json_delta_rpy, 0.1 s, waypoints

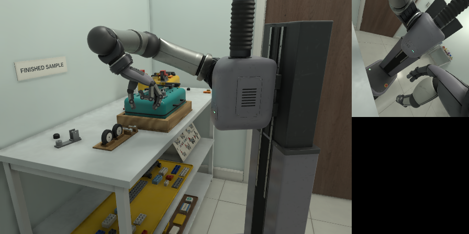R 340 69 962, 1 -6 -100, -100 1 -2, 45, tips 13 10 105, 20 68 106, 5 68 105, -9 34 55. Base. Camera 307 771 1153, -8 -95 -31, -100 8 -1

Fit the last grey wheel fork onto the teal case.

{"arm": {"position": {"x": 0.3, "y": -3.0, "z": 0.1}, "rotation": {"roll": 0.5, "pitch": -0.1, "yaw": 0.0}, "thumb": {"thumb_x": 0.1, "thumb_y": -0.3, "thumb_z": 0.0}, "index": {"index_x": 0.0, "index_y": 0.2, "index_z": 0.0}, "middle": {"middle_x": 0.0, "middle_y": 0.2, "middle_z": 0.0}, "ring": {"ring_x": 0.0, "ring_y": 0.5, "ring_z": -1.5}}, "base": {"forward": -0.1, "left": -1.6, "turn_left": -0.1}}
